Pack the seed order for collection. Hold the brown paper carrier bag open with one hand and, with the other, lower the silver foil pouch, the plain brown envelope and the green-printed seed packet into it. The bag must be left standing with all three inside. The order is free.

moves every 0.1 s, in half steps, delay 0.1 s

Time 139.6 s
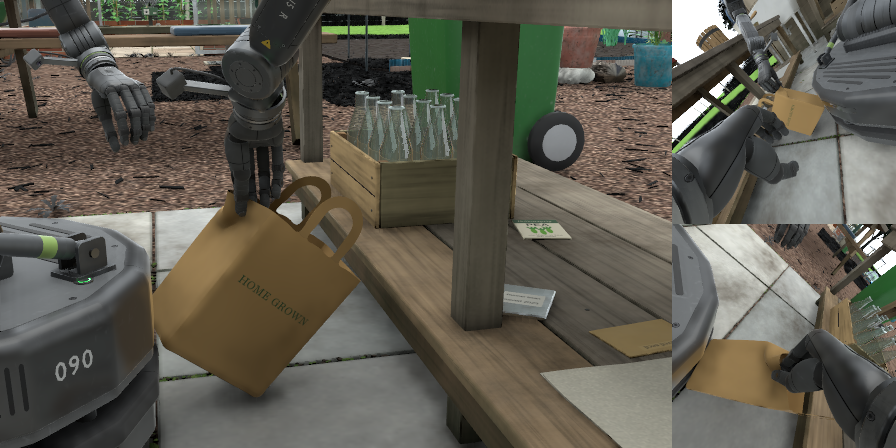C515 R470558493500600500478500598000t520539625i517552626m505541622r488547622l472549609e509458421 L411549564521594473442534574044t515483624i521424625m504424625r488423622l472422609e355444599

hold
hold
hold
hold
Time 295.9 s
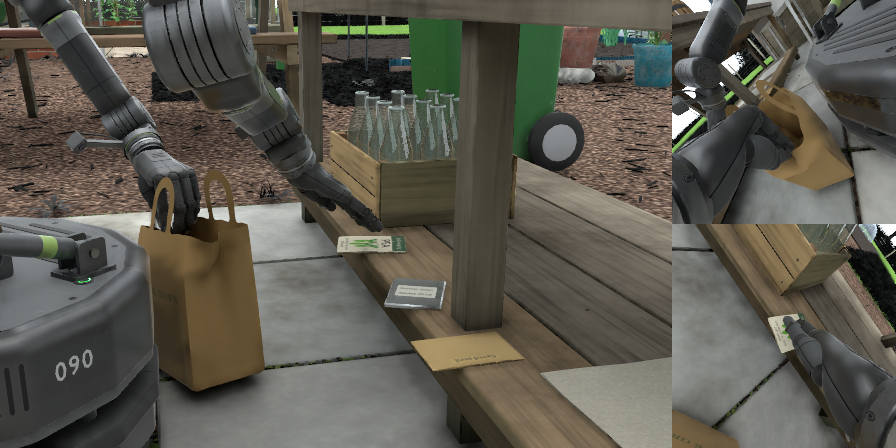C515 R493585532493600495580509560029t556604574i526644597m504653603r482645597l460623585e466503447 L435580534521594473444534575000t513460624i521454624m504453625r488453622l473451609e371480576

hold
Rm500502497
Rm500502497
Rm500502497
Rm500502497
Rm500502497
Rm500502497
Rm500502497
Rm500502497
Rm500502497
Rm500502497
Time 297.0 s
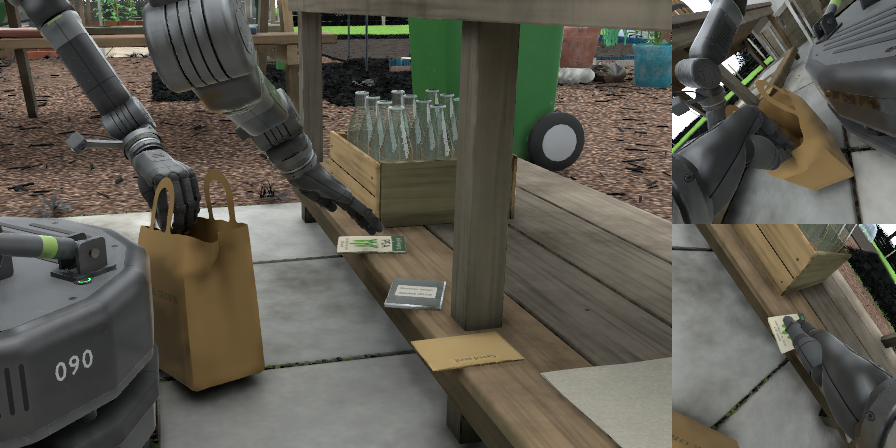C515 R493585532493600495580509560028t556604574i526644597m504649608r482645597l460623585e466503448 L435580534521594473444534575000t513460624i521454624m505453625r488453622l473451609e371480576

Rm500502497
Rt502499501i500499502
Rt517483511i499491510m500498502r500494506l500499501
Rt520454529i498478519m501487509r502457523l502482513
Rt500424544i498470522m502469515r506412508l510441516
Rt457409539i498472517m502467513r507408469l517422487
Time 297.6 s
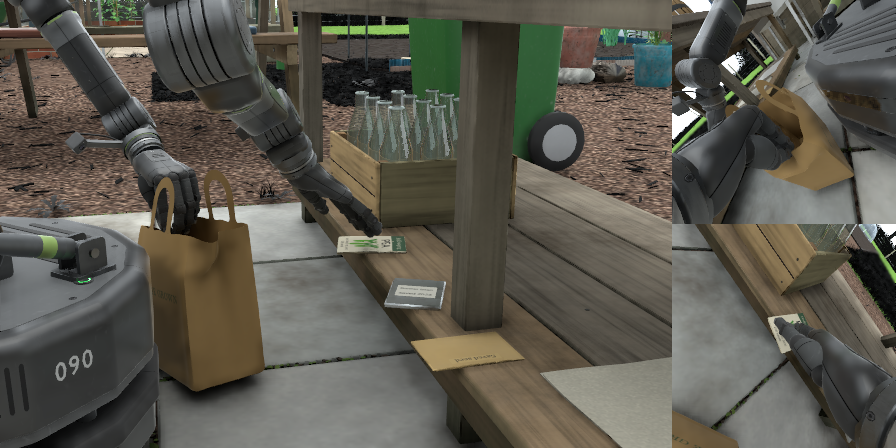C515 R493585532493600495580509560037t571587586i525634607m504644613r482632608l460618590e466503448 L435580534521594473444534575000t513460624i521454624m505453625r488453622l473451609e371480576

Rt442427521i499483509m501478506r505442450l515439461
R500498500t459460505m500487502l512476461
Rt483481497i500497501l505497482
Rt492493498r500500494l502500495
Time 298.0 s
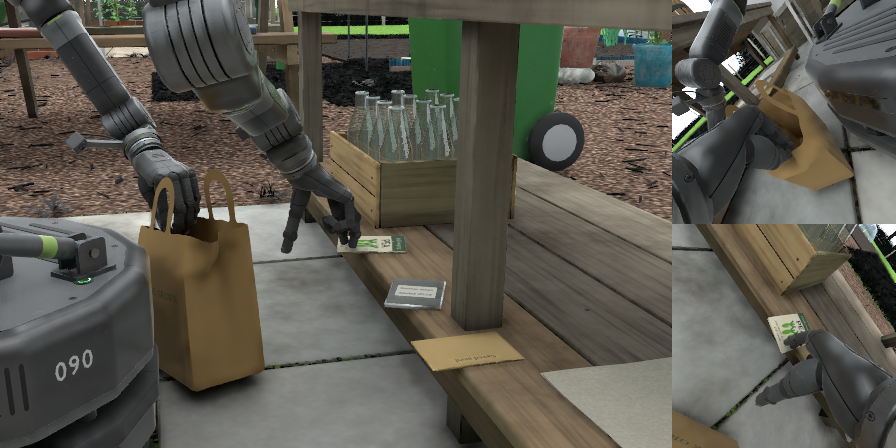C515 R493585532493600494580509560096t523495625i524607624m506610625r490540573l478539566e466503448 L435580534521594473444534575000t513460624i521454624m505453625r488453622l473451609e371480576

R498494502500494498500t494504500i500493501m500495500r500500496l501501498
R501484506493478491500t496511501i500488501m500490500e525494503
R501472512486460483500t498513501i500485501m500489500l500500499e543488505
R502464518479442476500t500510500i500487500m500489499
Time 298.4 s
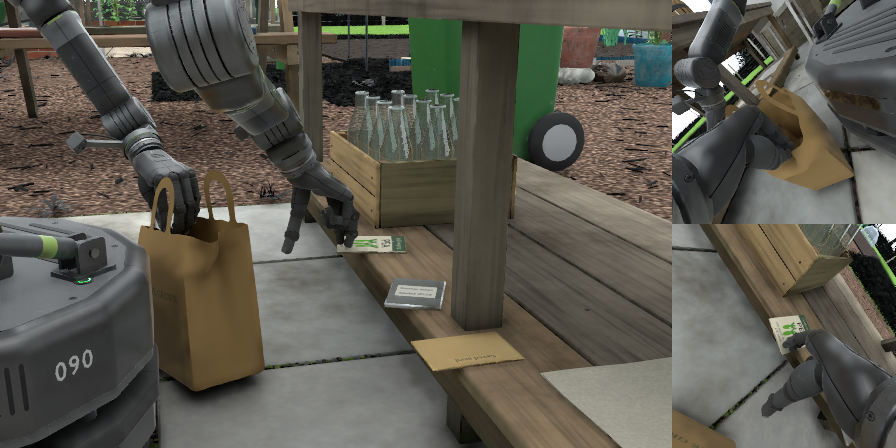C515 R493584532495600493576508564092t515493624i524599625m506602626r490540567l479539560e467502447 L435580534521594473444534575000t513460624i521454624m505453625r488453622l473451609e371480576

R498462522477430474500t500506500i500488500m500489500
R497466525475424473500i500488500m500488500
R492474523473422475500t500502498i500488500m500488500
R488482521473420477500t500508500i500494500m500488500
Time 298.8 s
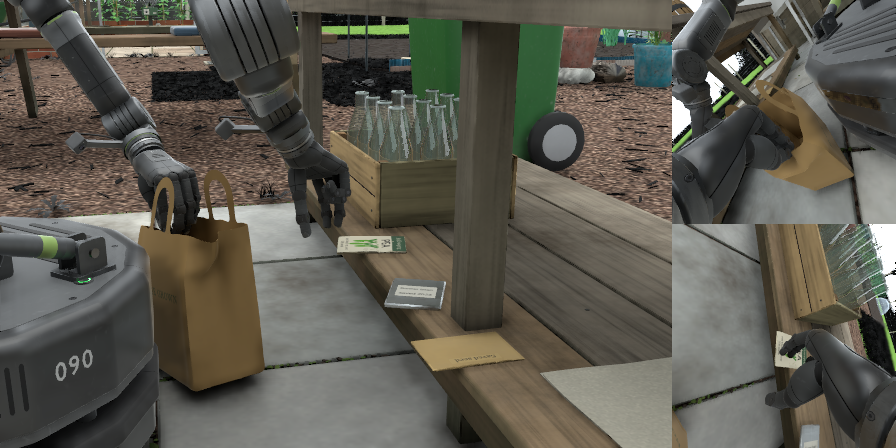C515 R494577536519596480542510590065t515504625i524582625m506587626r490540567l479539560e478499450 L435580534520594473443534575000t513460624i521454624m504453625r488453622l473451609e371480576

R488488519472420479500t500511500i500495500m500489500
R488494515472420479500t500511500i500497500m500495500
R485500514470420481500t500510500m500497500e547472547
R487506508468420481500t500502500i500497500m500497500r500500499
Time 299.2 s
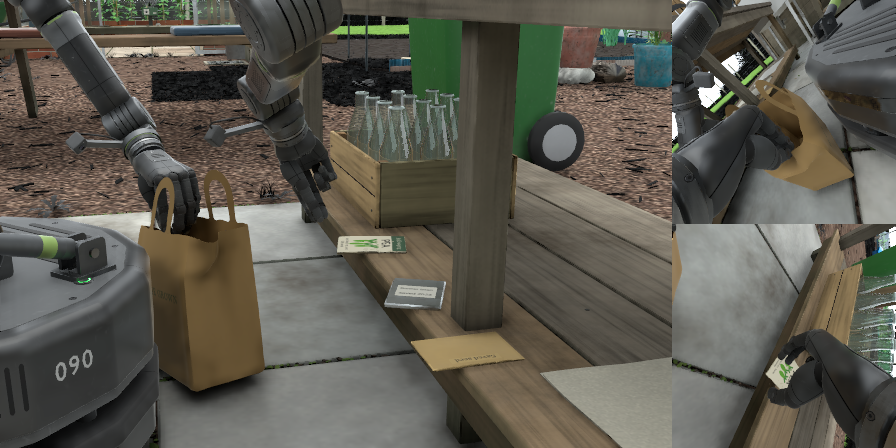C515 R493575540545587480492526596044t515514625i524574625m506574625r490540567l479539560e488494456 L435580534520594473444534575000t513460624i521454624m504453625r488453622l473451609e371480576

R488510503466420482500i500499500m500499500
R492518497464422484500t499500500
R493520495462424484500t500507499i500498499m500498499l500500499
R499522492460424484500t500504500i500501500m501500500l501500500
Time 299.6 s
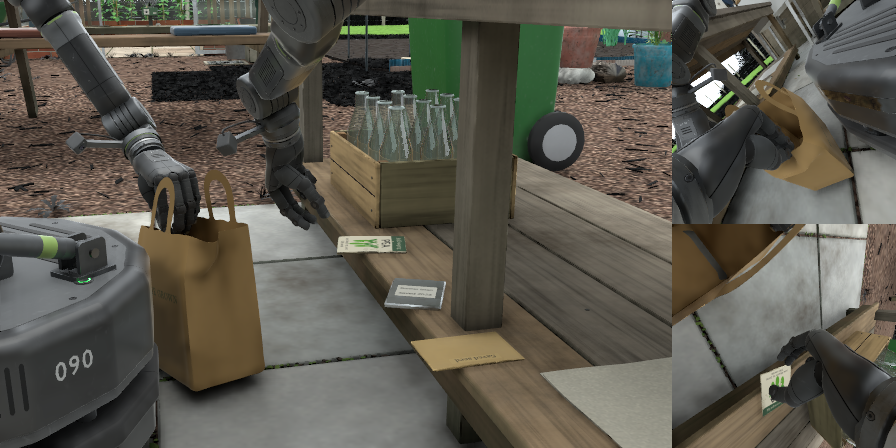C515 R492577541564577491450550570040t515517625i523572625m506572625r490540566l479539560e495489465 L435580534520594473444534575000t513460624i521454624m505453625r488453622l473451609e371480576

R503524490460428484500l500500501
R509524489462434484500m500501500l500500501
R511524489466442486500
R513522490468448487500
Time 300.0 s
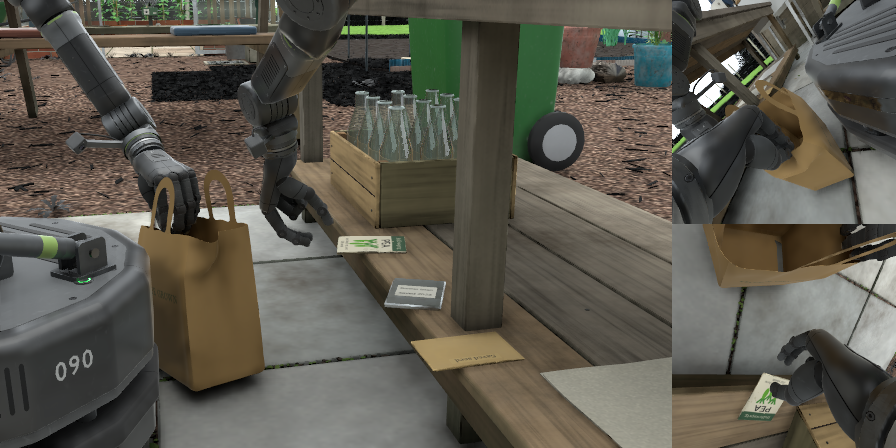C515 R493582540573568506432570524036t515521625i524572625m507572625r490540566l478539560e497486476 L435580534520594473443534575000t513460624i521454624m504453625r488453622l473451609e371480576

R515524492473458489500
R516528498481470492500
R516530498489482495500
R510518501496492496500
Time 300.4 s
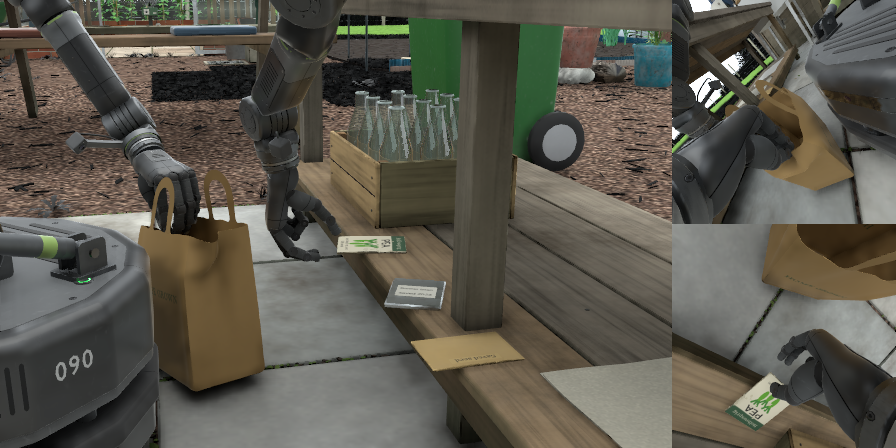C515 R496587539575565515436576490036t515521625i524572625m506572625r490540566l478539560e494486483 L435580534520594473444534575000t513460624i521454624m504453625r488453622l473451609e371480576

hold
hold
hold
hold
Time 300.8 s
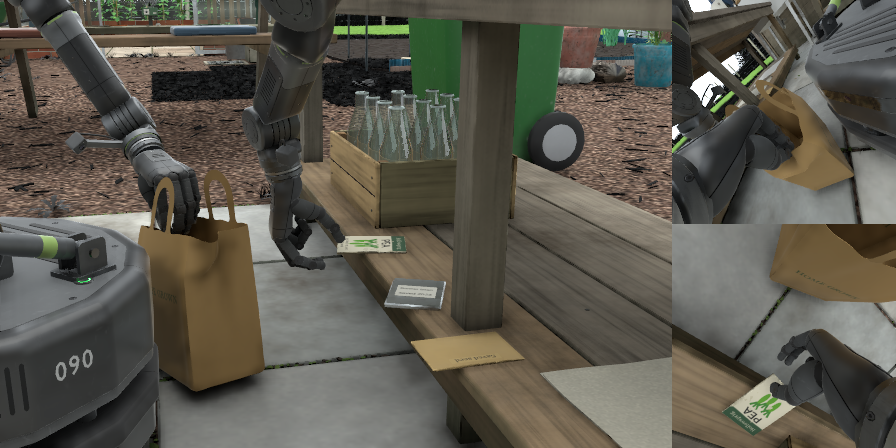C515 R497590539575564517438577486036t515521625i524572625m506572625r490540566l478539560e492487485 L435580534521594473443534575000t513460624i521454624m505453625r488453622l473451609e371480576

hold
R498496498
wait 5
Re489512487
Re479522476
